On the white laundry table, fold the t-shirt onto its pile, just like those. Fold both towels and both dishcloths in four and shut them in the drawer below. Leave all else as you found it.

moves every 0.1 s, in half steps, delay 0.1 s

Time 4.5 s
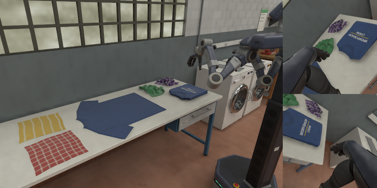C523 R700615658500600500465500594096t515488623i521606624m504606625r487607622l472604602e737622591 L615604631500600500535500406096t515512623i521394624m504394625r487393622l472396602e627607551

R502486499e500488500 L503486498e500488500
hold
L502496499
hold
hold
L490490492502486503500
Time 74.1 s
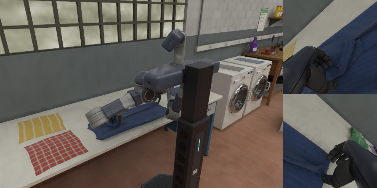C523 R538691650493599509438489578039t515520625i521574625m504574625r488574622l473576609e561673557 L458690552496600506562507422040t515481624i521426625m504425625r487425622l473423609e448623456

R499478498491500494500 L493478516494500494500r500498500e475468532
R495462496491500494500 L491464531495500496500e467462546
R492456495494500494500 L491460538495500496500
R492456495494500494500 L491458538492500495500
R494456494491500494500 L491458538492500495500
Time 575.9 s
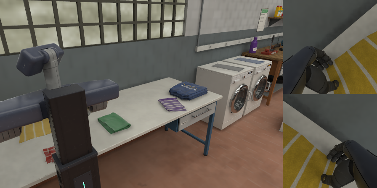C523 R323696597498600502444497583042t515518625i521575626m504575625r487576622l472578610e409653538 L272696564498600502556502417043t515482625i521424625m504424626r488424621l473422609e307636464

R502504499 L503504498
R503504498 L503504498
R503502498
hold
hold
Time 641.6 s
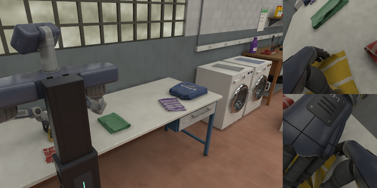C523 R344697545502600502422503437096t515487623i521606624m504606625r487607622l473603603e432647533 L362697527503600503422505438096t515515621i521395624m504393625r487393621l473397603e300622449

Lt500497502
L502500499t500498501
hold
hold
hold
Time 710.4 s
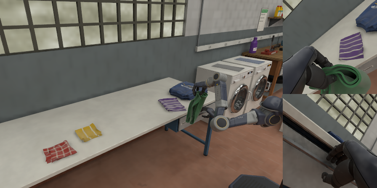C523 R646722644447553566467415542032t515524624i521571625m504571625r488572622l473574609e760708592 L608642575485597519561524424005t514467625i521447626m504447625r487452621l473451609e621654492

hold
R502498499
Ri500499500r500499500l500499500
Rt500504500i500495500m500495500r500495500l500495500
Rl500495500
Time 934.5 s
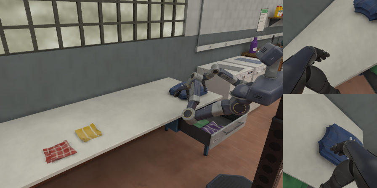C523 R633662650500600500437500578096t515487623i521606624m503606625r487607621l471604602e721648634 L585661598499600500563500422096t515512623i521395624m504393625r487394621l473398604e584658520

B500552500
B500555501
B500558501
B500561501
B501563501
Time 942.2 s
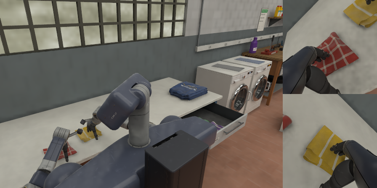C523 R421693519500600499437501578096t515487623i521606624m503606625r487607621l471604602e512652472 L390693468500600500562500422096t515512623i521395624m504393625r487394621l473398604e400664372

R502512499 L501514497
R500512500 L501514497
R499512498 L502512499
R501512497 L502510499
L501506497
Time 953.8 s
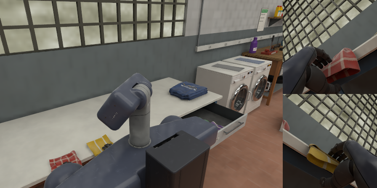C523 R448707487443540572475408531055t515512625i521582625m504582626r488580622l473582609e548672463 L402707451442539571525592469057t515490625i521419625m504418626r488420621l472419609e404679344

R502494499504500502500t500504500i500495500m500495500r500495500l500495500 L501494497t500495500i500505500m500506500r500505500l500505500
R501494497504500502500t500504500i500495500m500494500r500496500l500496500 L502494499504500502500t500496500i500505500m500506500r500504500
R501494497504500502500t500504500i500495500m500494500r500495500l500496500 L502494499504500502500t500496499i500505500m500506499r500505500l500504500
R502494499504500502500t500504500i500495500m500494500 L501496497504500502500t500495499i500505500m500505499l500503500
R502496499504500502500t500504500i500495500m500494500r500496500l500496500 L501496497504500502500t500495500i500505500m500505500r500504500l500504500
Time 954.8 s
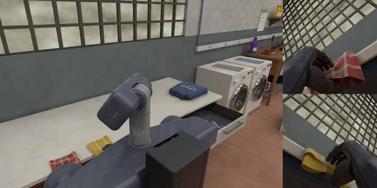C523 R448704487441532574480405525027t515525625i521567626m504567625r488567622l473569609e547673463 L402704451441532574520595475027t515475624i521433625m504433625r488433621l472431609e404679344

R502494496t500505500i500495500m500495500r500495500l500495500 L503494498t500496500i500505500m500505500r500505500l501505500
R501494497t500505500i500495500m500495500r500495500l500496500 L502492496t499496500i500505500m500505500r500505500l500505500
R501494497t500505500i500495500m500495500r500495500l500496500 L501494497t499496500i500505500m500505500r500505500l500505500
R503492498t500505500i500496500m500495500r500496500l500496500 L501494497t500496500i500505500m500505500r500504500l500504500
R503492498t500502499m500499499r500495500l500494500 L501492497t500495500i500505500m500505500r500504500l500504500
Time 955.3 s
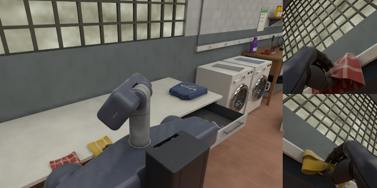C523 R448703487441531574481405524012t516532625i521560626m504560626r488560622l473563609e547673463 L402703450440531574519595475014t515469624i521440626m504440626r488440622l472438609e404679344

Rt500510497i500494498m500497499r500493500l500492500 L503494498t500495500i500506500m500506500r500505500l500505500
R501494497t501517494i499490496m500495498r500494500 L503494498t500495500i500506500m500506500r500505500l500505500
R502494499t502519493i499489496m500494498 Lt500495500i500507499m500506499r500505500l500505500
R502496499 Lt500495500i500507499m500506500r500505500l500505500
Lt500494500m500506500r500505500l500505500
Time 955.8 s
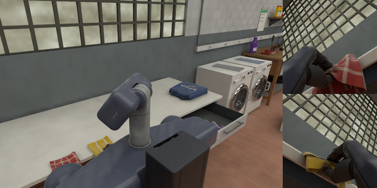C523 R448701486441531574481405524003t516538623i521557625m504556625r487553622l473554609e548672463 L403701450440531574519595475000t515464625i521448626m504448626r488447622l472446609e403678344

Lt500493499r500505500l501505500
Rl500499500 Lt501490497i500506498m501504498
Rt501516494i500489496m501495498r500498500 Lt502481493i499510496m501506496
Lt502474490i498514494m501508495
hold
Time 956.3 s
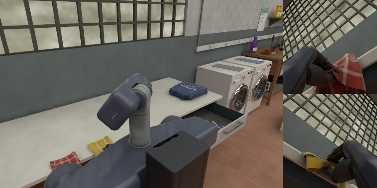C523 R448701486441531574481405524003t516539623i521557625m504556625r487553622l473553609e548672463 L403701450440531574519595476000t515463625i521449626m504451626r488453622l473451609e403678344

hold
hold
hold
R501500497
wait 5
L498494501492500491500e489492497
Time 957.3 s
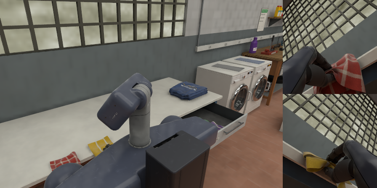C523 R448701486441531574481405524003t516539623i522557625m504556625r487552623l473553609e548672463 L403701450440531574519595475000t513463625i517449626m503451626r488453622l473451609e403678344

L498488504483500484500
L499486505479500485500
L499488505478500483500
L497488507476500480500
L495490508473500479500
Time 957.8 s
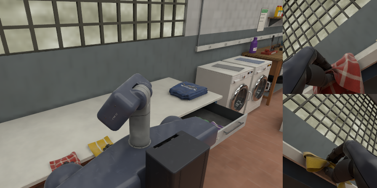C523 R448701486441531574481405524003t516539623i522557625m504556625r487552623l473553609e548673463 L402700451445549568531587462000t513463625i517449626m503451626r488453622l473451609e400676341

L494490509472500477500
L494490509473500479500
L496496505483500487500
L498502501491500494500
L500504500
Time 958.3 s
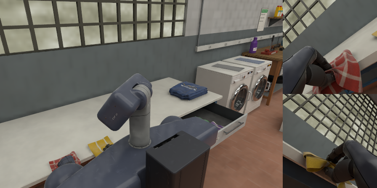C523 R448701486441531574481405524003t516539623i522557625m504556625r487552623l473553609e548673463 L401698453456572554545569444000t513463625i517449626m503451626r488453622l473451609e397673341

L500506500498500497500
L498506501
hold
hold
hold
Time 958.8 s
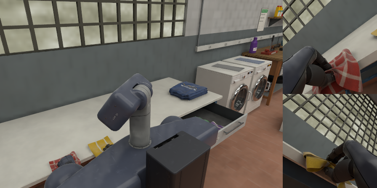C523 R448701486441531574481405524003t516539623i522557625m504556625r487552623l473553609e548673463 L401699453458574552547567442000t513462625i517449626m503451626r488453622l473451609e397672341

hold
hold
hold
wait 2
L500506500e498494504
L501508497t503479492i503513495m501506496r500499500l499498500
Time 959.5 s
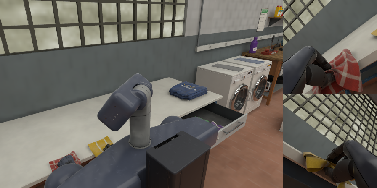C523 R448701486441531574481405524003t516539623i522557625m504556625r487552623l473553609e548673463 L401699453458574552547567442000t513462625i517449626m503451626r488453622l473451609e397672342

L500510496t502491496i503504498m501498498r499493500l499493501
L500512496t501497499i503500499m501496499r500493500l500493500
L501510497t501505500i502491500m501490500r500486501l500486501
L502510496t500503500i501495499m500494500r500494500l500495500
L502508496t500509500i501490499m500488501r500492500l500493499
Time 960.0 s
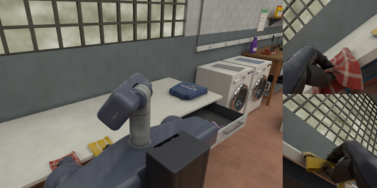C523 R448701486441531574481405524003t516539623i522557625m504556625r487552623l473553609e548672463 L401700452458574552547567442002t515462624i521445626m504446625r488445622l472442610e397672341

L500508496t500504500i500494499m500491501r500498500l500498499
L500508496500500500500t500506500i500491499m500488501r500494500l500494499
L501504495t500504500i500496500m500491500r500495500l500495500
L501504497t500505500i500497501m500492500r500493500l500494500
L500504500t500506500i500497501m500497500r500493500l500494500
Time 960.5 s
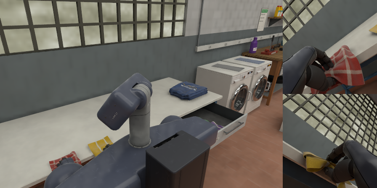C523 R448701486441531574481405524003t516539623i522557625m504556625r487552623l473553609e548672463 L402701451458574552547567442024t515470624i521433624m504430625r488435622l472434609e397672340

Lm500501500r500496500
L498502501t500505500i500496500m500501500r500496500l500495500
L498504501t500504500i500496500
L498504501t500504500i499495500m500497500r500496500l500496500
L499504503t500504500i499494500m500496500r500497500l500496500
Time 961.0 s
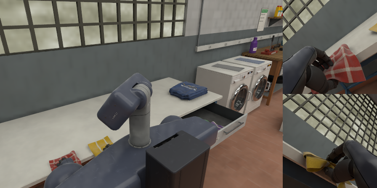C523 R448701486441531574481405524003t516539623i522557625m504556625r487552623l473553609e548672463 L401702452458574552547567442035t515478624i521428625m504428625r487428622l472426609e398673340

L499504503t500504500m500495500r500496500l501496500
L498502504499500498500t500504500i500497500m500495500r500496500l501496500
L496500505496500498500t500504500i501498500m500495500r500496500l500496500
L494500506495500496500t501504500i501498500m500494500r500496500l500496500
L494500506495500496500t501504500i500497500r500496500l500496500
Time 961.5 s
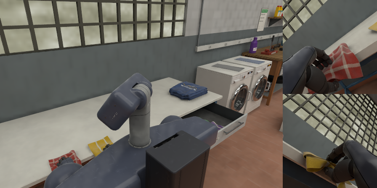C523 R448701486441531574481405524003t516539623i522557625m504556625r487552623l473553609e548672463 L400703453459575551547566441047t514483624i521422625m504421625r487422622l473420609e398672341

L494502506496500498500t500505500i500495500r500496500l500496500
L494502506496500498500t500504500i500495500r500496500l500497500
L494500506496500498500t500505500i500494500m500498500r500496500l500496500
L495500508495500496500t500504500i500494500m500497500r500496500
L495502508495500496500t500505500i500494500m500495500r500496500l500496500
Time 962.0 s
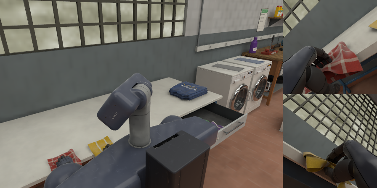C523 R448701486441531574481405524003t516539623i522557625m504556625r487552623l473553609e548672463 L399704455461579548549562439060t515490624i521415625m504415625r487416622l472413609e397671343

L494502506496500498500t500504500i500497500m500495501r500496500l501499500
L494500506498500497500t500505500i500498500m500494501r500496500l500497499
L494500506497500495500t500503500
hold
hold
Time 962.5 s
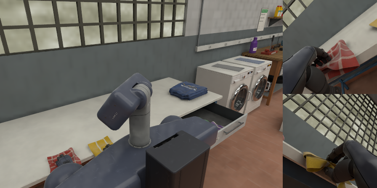C523 R448701486441531574481405524003t516539623i522557625m504556625r487552623l473553609e548672463 L397704457464582545552558436073t515497624i521409625m504408626r487409622l473409609e396670345

Li500501500
Lm500500499
Lm500501499
hold
Lm500502500
L501500497
hold
Li500501501
L500500500
Lm500502501
Li500502500
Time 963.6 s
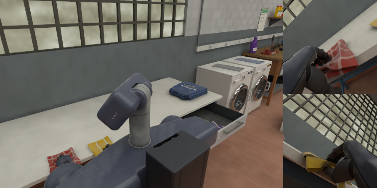C523 R448701486441531574481405524003t516539623i522557625m504556625r487552623l473553609e548672463 L397704457464582545552557436073t515497624i521409626m504409626r487409622l472409609e396670345

hold
L501500497t500502500i500500499m500499500r500498500l500497499
L504492495496500498500i500499500e491488505
L505486492493500497500t500503500i500497500m500498500r500497500l500496498
L506482491492500495500i500497500m500498500
L506480491494500494500t500503500i500496500m500496500r500497500l500497499
L506478491495500496500
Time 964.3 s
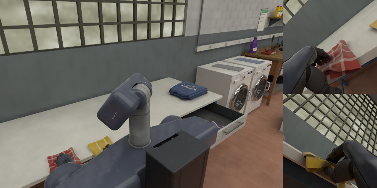C523 R448701486441531574481405524003t516539623i522557625m504556625r487552623l473553609e548672463 L398702455467585541553553434079t515500624i521406625m504406626r487406622l473407608e394667346

L506476491494500494500t500503500i500497500m500497500r500497500l499495498
L504470491488500491500
L504464491483500487500t500503500i500498500m500498500r500497500l500497499
L504460491481500484500e476456519
L501458490481500484500t500502500i500498500m500497500r500497500l500498499
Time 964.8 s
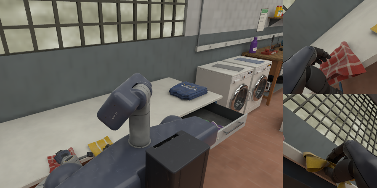C523 R448701486441531574481405524003t516539623i522557625m504556625r487552623l473553609e548672463 L400694453475592531557540429088t515505624i521402625m504402626r487402622l472402606e391662347

L501458490479500485500
L504460491481500484500t500502500i500498500m500497500r500498500l500497499
L504462491481500484500l500498499
L502464492483500487500
L501478495490500492500
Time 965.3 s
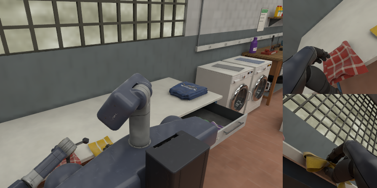C523 R448701486441531574481405524003t516539623i522557625m504556625r487552623l473553609e548672463 L400684450489599514562517423094t515508624i521399625m504399626r487399622l472399604e386651352

hold
hold
L500502500501500502500i500501500e497494499
L500516500510500508500t500497501i500502501
L498532501519500516500t501492502i500504501m500501500r500501500l500501501
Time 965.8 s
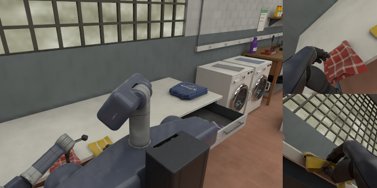C523 R448701486441531574481405524003t516539623i522557625m504556625r487552623l473553609e548672463 L400683449490599512562515423093t515507624i521400626m504399626r487399622l472399604e385648354

L498540501523500519500t500498500i500501500m500500499
L498540501523500519500t500495501i500502500m500501500
L497542502523500519500t500503499i500498499
L498542504523500519500t500496500i500503500m500503500r500501500l500501500e520542476
L498540504523500519500t500502500i500499500m500501500e521540478
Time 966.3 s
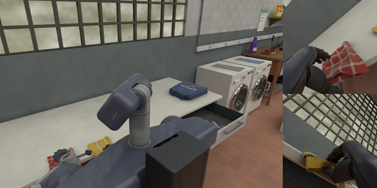C523 R448701486441531574481405524003t516539623i522557625m504556625r487552623l473553609e548672463 L399694451474591532557542429087t515503625i521402626m504400626r487400622l472400605e389660346

L498538501522500517500t500495501i500503501m500502500r500503500l500502501e526542477
L499530503517500513500t500501500i500499500l500501501e521534485
L498518504511500510500t500494500i500504500m500502500r500504500l500503502
L497514502507500508500t500503499i500501499m500504500l500501500
L497514502508500505500t500500498i500502499m500505500r500504500l500503501
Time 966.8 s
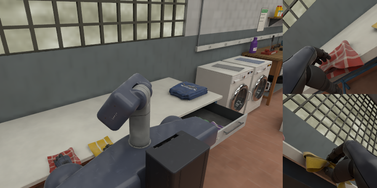C523 R448701486441531574481405524003t516539623i522557625m504556625r487552623l473553609e548673463 L398701453463581546550559437080t515498626i521405626m504402625r487404622l472403606e395669342

L498514504508500505500t500503498i500502499m500505500l500502501
L498512504509500506500t500500499i500504500m500505500r500504500l500502501
L497514502509500506500t500497500i500504500
L498512501506500506500t500495501m500501500r500504500l500503501
L500506500505500504500t500488501i500505501m500502500r500505500l500504501
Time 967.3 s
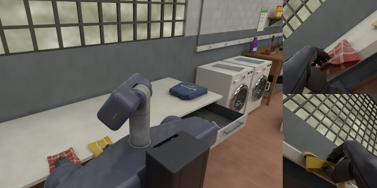C523 R448701486441531574481405524003t516539623i522557625m504556625r487552623l473553609e548672463 L396705454459575552547566441075t515499625i521410625m504410625r487409622l473408608e398673341

L500500500t500497500i500505500m500505500l500504501
Ri499488496 L498498501t500500499r500503500
L500496500t500501499i500503500m500505500r500504500l500503500
Rt501517494 L500498500500500500500t500498500i500505500m500505500
Rr500498499 L500496500501500502500t500496500m500505500r500505500l500504500
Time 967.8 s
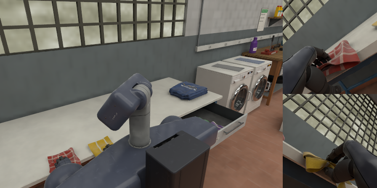C523 R448701486441531574481405524003t516538623i522557626m504556625r487552623l473553609e548672463 L396705454458574553546568443065t515494624i521413626m504414626r487415622l473414609e398674341

Rm500495498l500499500 L500496500t500496500i500504500m500505500
Rm500494498 L500496500t500496500i500505500m500505500r500504500l500503500
Rt501518493 L500496500498500497500t500496500i500505500m500505500
Ri498488495 L500494500494500494500t500496500i500505500m500505500r500503500l500503500
Ri498487495r501498499 L501494497491500494500t500496500i500504500
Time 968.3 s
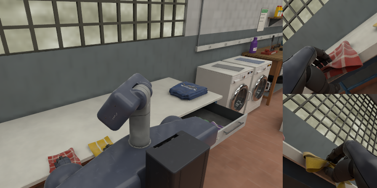C523 R448701486441531574481405524003t516538624i522557626m504556625r487552622l473552609e548673463 L396704455458574552547567442054t515488625i521419626m504419626r487420622l473419609e398673341

L501494497491500494500t500496500i500505500m500505500r500503500l500503500
L500494500491500494500t500500499i500501500m500501500r500503500l500503500
L500494500490500492500t500495499i500504499m500503499r500505500l500504500
L502494499490500492500t500497500i500504500m500504499r500502500l500502500e488482512
L502494499491500494500i500502499m500502499r500503500l500503500
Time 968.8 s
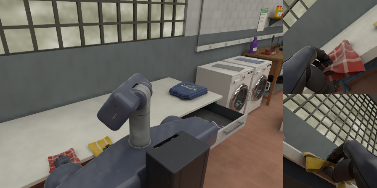C523 R448701486441531574481405524003t516538624i521557626m504556625r488552622l473552609e548673463 L396703454463581546551559437045t515483624i521423625m504422625r487425622l472424609e396670342

L500494500490500492500t500491499i500505499m500504499r500503499l500503500
L498494501489500490500t501483497i500509499m500506499r500504499l500503500
L498494501488500491500t501482496i500511499m500507499r500503500l500502500
L500496500488500491500t501486497i500510499m500507500r500504500l500503500
L500496500487500489500t500494499i500507499r500504500l500504500
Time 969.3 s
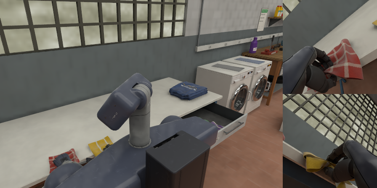C523 R448701486441531574481405524003t516538624i521557626m504556625r488552622l473552609e548672463 L396701454470588537555548431026t516469622i521430625m504428624r487430622l472427609e393666345

L498498501487500489500t500500501i500503500m500503500r500504500l500504500
L497498502487500489500t500501501i500502500m500503500r500504500l500504500
L498498501488500491500i500502500r500504500l500503500
L500500500491500494500m500503500l500503500
Lr500502500
